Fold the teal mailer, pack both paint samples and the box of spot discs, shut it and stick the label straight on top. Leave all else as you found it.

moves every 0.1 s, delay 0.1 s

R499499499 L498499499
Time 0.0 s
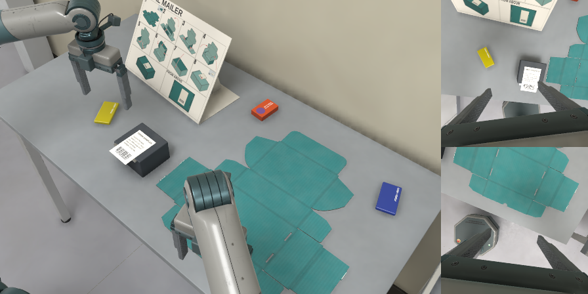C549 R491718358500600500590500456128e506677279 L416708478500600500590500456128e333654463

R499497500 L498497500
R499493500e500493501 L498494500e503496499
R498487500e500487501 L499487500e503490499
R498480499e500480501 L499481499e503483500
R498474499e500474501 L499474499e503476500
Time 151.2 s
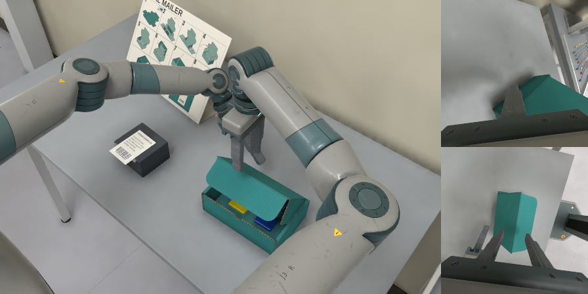C549 R511702418500600500439500420059e547643342 L524744451551577461543438435000e418662440

R496514496e500507499 L504510490
R493528493e501514497 L507521481
R491539490 L507526475
R492539491501499500503 L503522475e506511494
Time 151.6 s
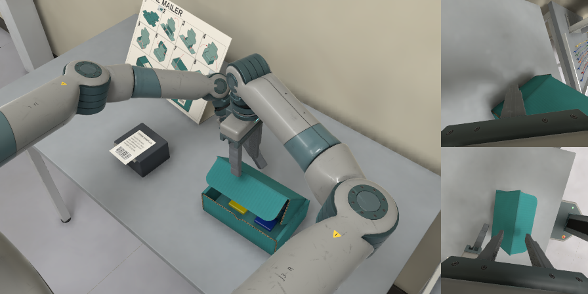C549 R509707417500600500439500420059e547645341 L525748448551577461543438435000e419664439

R495536493502499499500 L500512483
R497531496503500498500
R500528499506500496500
R501525502509500494497
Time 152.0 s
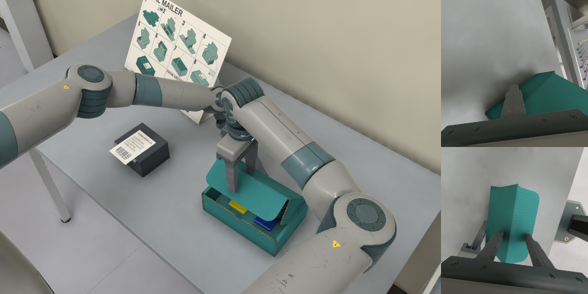C549 R508719416502600502440503420063e547652340 L526753443551577461543438435000e419666439

R503525503511500492500
R504525504512500491491
R502526502509500493500 L500499498
R500526499505500496506
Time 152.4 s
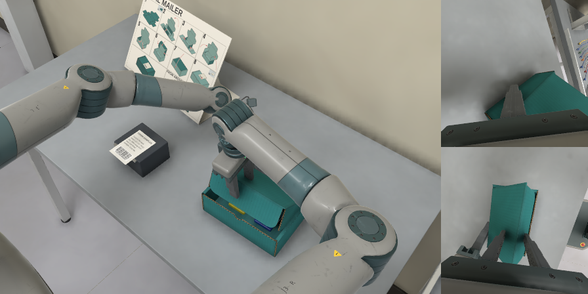C549 R509727417510598514441517421051e549657337 L526753443551577461543438435000e419666439

R498525497500500500500
R497524495496500503518 L499497501
R495523492490500508500e491511507 L494485512
R493521490485500511511 L487470524501500499500
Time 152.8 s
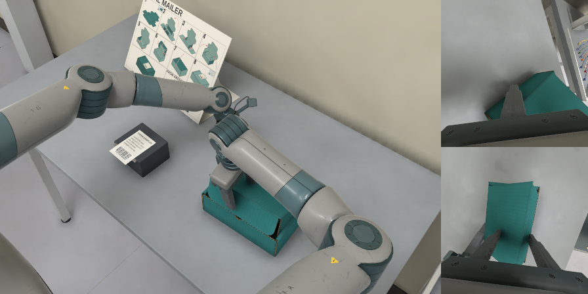C549 R508734416511598515441519422076e548662336 L526752443551577461543438435000e419666438

R493527489485500511500 L475458530505502496500
R496528493489500508500 L464454528511506492500
R498513497 L453453519517510487500e426465529
R498506497498500502500 L445454508522513484510e417464526
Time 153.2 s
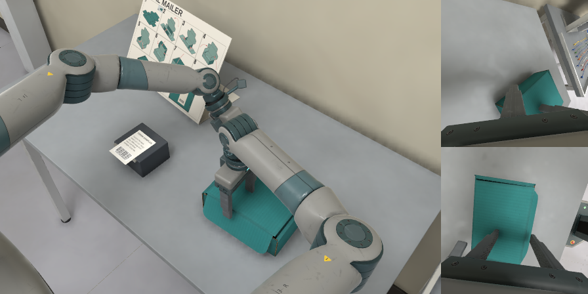C549 R507741414501600502440502420087e546665338 L518740452554577465538441429000e410659444

L439456502526515482508
L435456500530516481500
L432454500533517481503
L430452499534517482508
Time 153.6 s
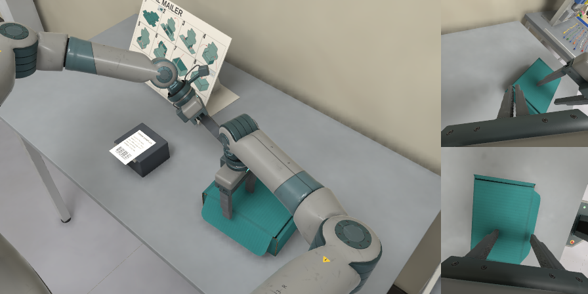C549 R507741414501600502440503420088e545665338 L498726454564574479515461409006e381647451

L427454498536516484500e405473488
L425459498537515486504e406479480
Re497503502 L424473496538515488500e406494472
Re497503502 L423488494538514489500e408513464
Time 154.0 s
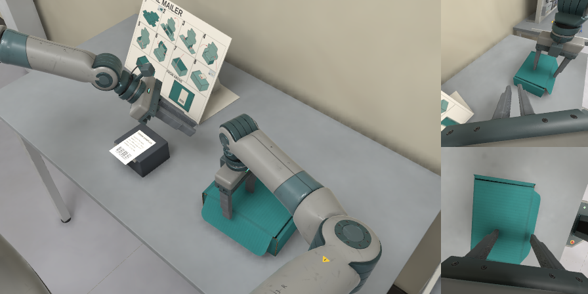C549 R507741414502600502440503420088e545665338 L474712454574567497495501400018e348637448

L429504494535512491503
L441514495530509494500
L453519495526507496500
L461521495523506497504
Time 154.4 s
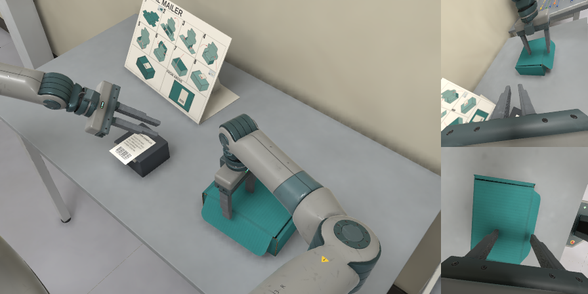C549 R507741414502600502440503420088e545665338 L451713452581558511484539409021e320642435

L466519495520505497500
L471517496517504498500
L476514496515503499500
L478514497513503499500
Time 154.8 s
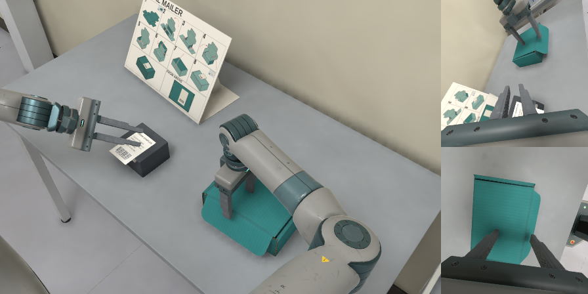C549 R507741414502600502440503420088e545665338 L440719451583553519481559421025e309646427

L479513497513503499500
L478514497513503499500
L478514498514502500504
L477514498514502500500
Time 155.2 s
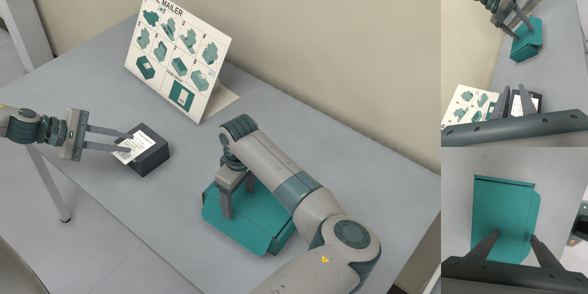C549 R507741414502600502440503420088e545665338 L433724450584549524479569431025e304648422

L477514497515502500500
L476515497515502500500
L476515496515502500500
L475515496515502500507
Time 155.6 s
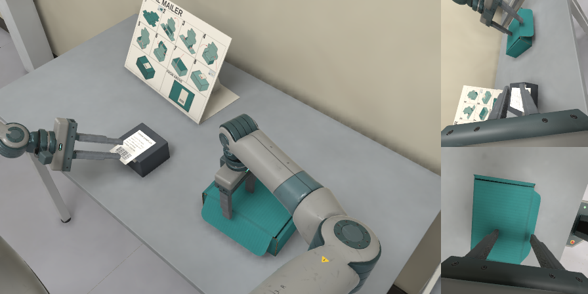C549 R507741414502600502440503420088e545665338 L425729450584545530478580444029e301648419

L468520496520503500500
L458526495526503501500
L462524494524503501500
L476514495
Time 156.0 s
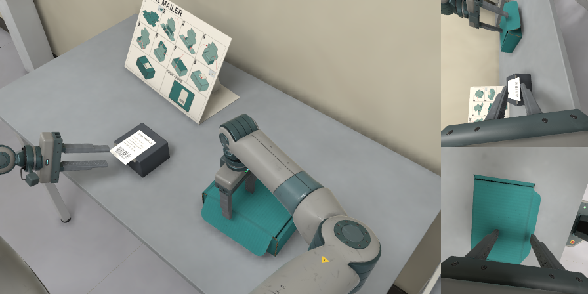C549 R507741414502600502440503420088e545665338 L414736449584538538475590464036e299649417

L491505497
hold
hold
L500499499
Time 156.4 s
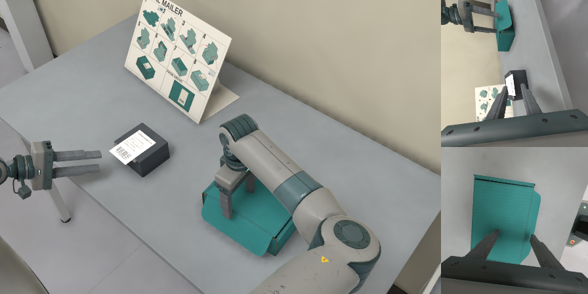C549 R507741414502600502440503420088e545665338 L410739448585535540475593473036e299650416

R499500498 L505495500497499500500
R499490498 L522485502488498500500
R499480498 L537476503479498499497
R499473498 L541472502477498499500
R500473498 L535474500479499499500
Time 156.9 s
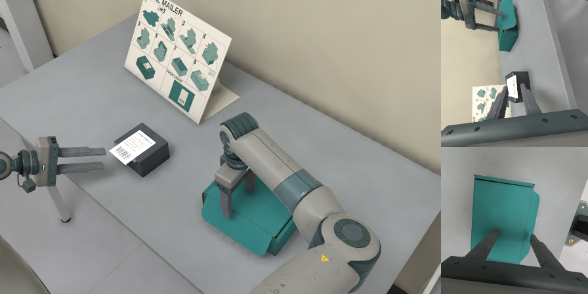C549 R506739414501600501440501420088e546664338 L415736449584538538476590463033e299649417

R499476497 L530478499482499499500
R499477498 L528480500484498499500
R499478499500500500508 L528481500484498499496
R499479498501500499500e502486502 L526482500485498500500
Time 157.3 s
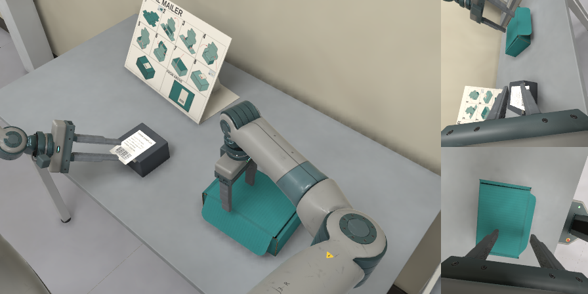C549 R506731414500600501440501420088e547660338 L426729450584545530478579443033e301649419

R498481496502500498500 L524483500486498500500
R498482495504500497500 L523483500487498501500
R497482494505500496500 L523484500487498501500
R497483494505500496500 L522484500487498501500
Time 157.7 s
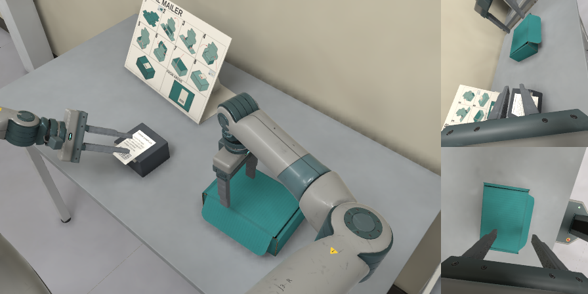C549 R506725413502600503440503420096e548656338 L434723451584549524479569431029e304649422

R497483495505500496513 L522485500487498501497
R496483493507500494500 L525484500486497501500
R492484490511499492500e502519492 L530482501483496502500e528488523
R490485488514499489500e494553489 L533480501481496502500
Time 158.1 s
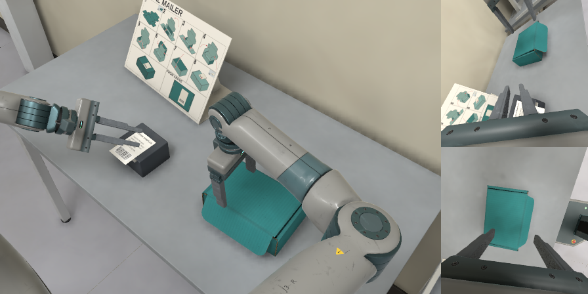C549 R505719412507599509440511421108e550653337 L442718452583553519481558421026e309647427

R490486486516500488511e486574488 L536478501480495503496
R494487489513501490500e485560492 L547478501475494504500
Re489535496 L561483501470491506496
L572495500465489509500
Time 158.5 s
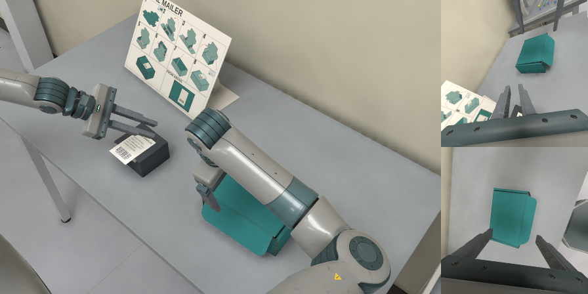C549 R502715408518595525443531424120e548670333 L453712453581558511484539409022e320643435

R500499498 L578510499462488511496
L578525497462487512500
L575536495463485513496
L572542494464484515500
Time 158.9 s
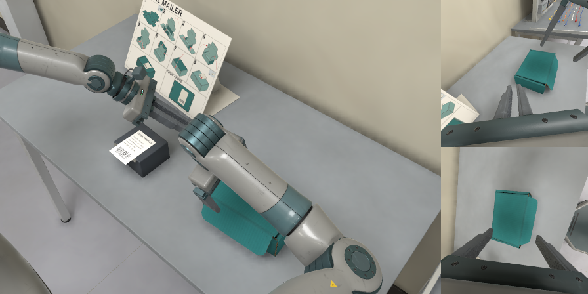C549 R502714408521594527444534425120e546674333 L477714454574567495494498400014e347640447

L570545494465484516500e600532505
L568545494467484517500e599536496
L565544495470484518500e601536488
L560539495473485518490e597535480
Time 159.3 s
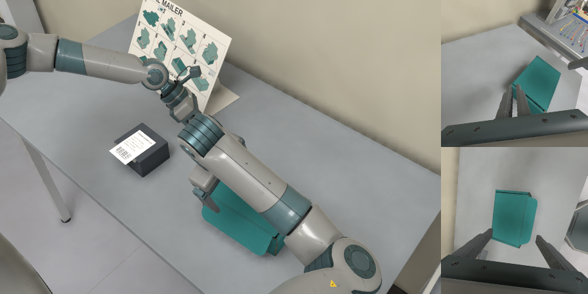C549 R501714408521594527444534425120e546674333 L500728453564574477515460410010e379649451

L552535495477486516500e591532475
L545530495481487515500e583530469
L532523496486490511500e568524472
L519513497492494507500e544516479
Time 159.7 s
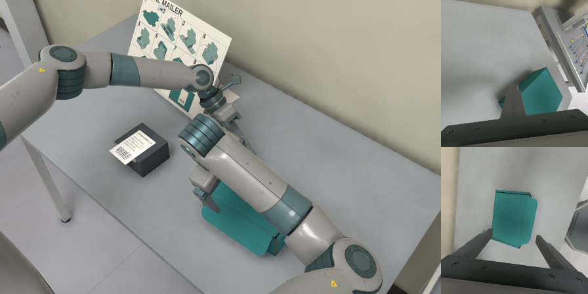C549 R502714408521594527444534425120e546674333 L519741453554576464537441428000e408659444

hold
hold
hold
hold
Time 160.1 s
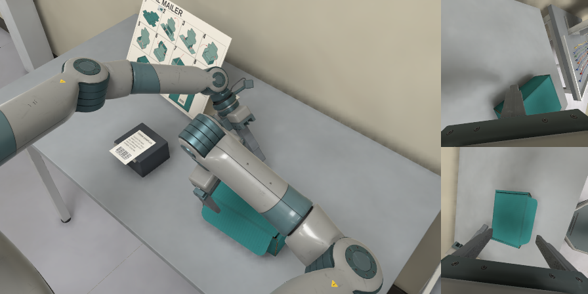C549 R502714408521594527444534425120e546674333 L524744452551577461544438435000e418662440

hold
hold
R501499498
L500498498
hold
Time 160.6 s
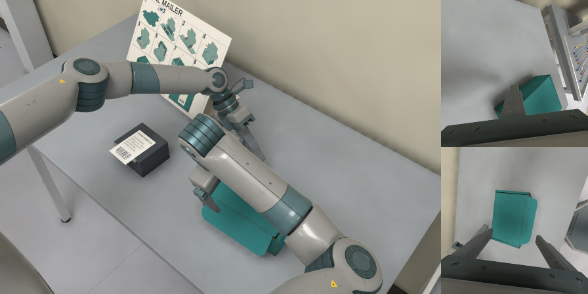C549 R502714408521594527444534425120e546674333 L524744452551577462544438435000e418662440

hold
R500500499
hold
hold
R497519495506500495500e494526490 L504510489
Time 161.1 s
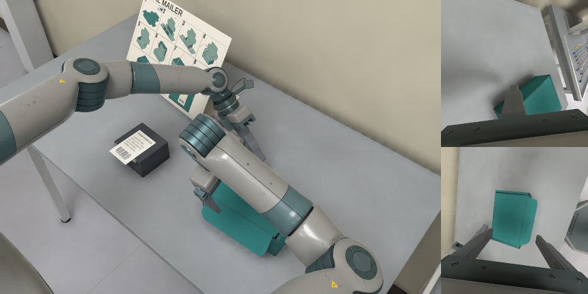C549 R502714408521594527444534425120e546674333 L524744452551577462544438435000e418662440

R495539492512500491504e488551478 L508520480
R492560488518500487500e481573465 L508526472
R493565489520500485503e477577458 L505522473
R497560496517500487500e474569460 L501513481
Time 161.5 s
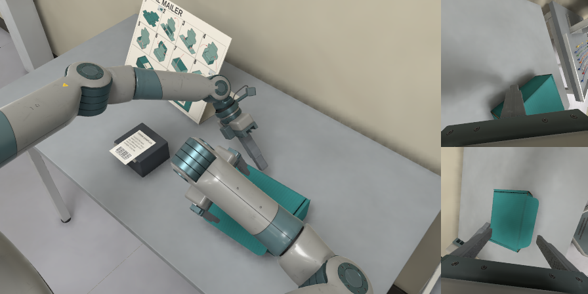C549 R501724406527589536447546429124e543686327 L526749448551577461544438435000e420665438

R503550505512500490500e473558464
R511540515508500494500e474547471
R515532519505500496500e475538477
R515518517e480526486
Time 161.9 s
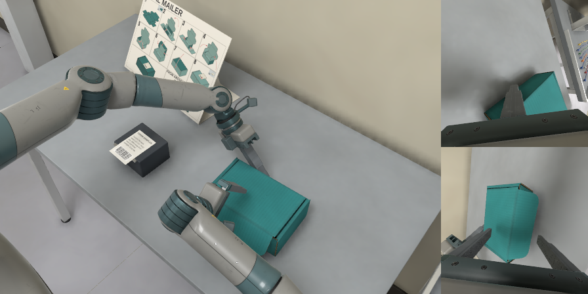C549 R501742407537578550453562437127e535707315 L526753443552577462544438435000e419667438

R511503513e486516494
R507488508e489510499
R503479504e488509502
R501474501500500501500e486508504
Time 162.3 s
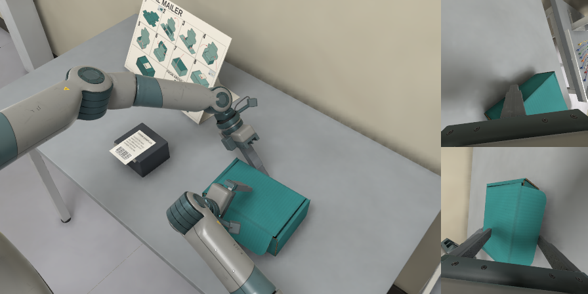C549 R505746412539577551454564439127e529714312 L526753443551577462544438435000e419667438

R501472501498500501500e485507507
R503472502497500502500
R504474504496500503500
R506477506494500505500
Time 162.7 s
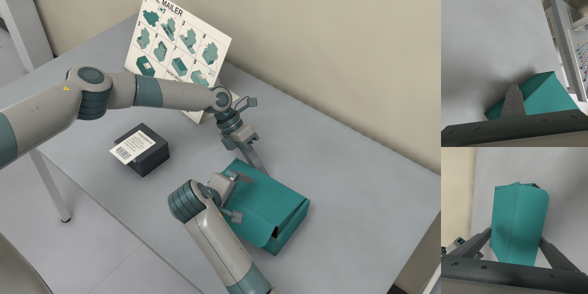C549 R506737413537578550453563438127e525716314 L526753443551577462544438435000e419667438

R507479509491500507496
R509486511486500511500
R510494512482500514484
R510502513480500515500
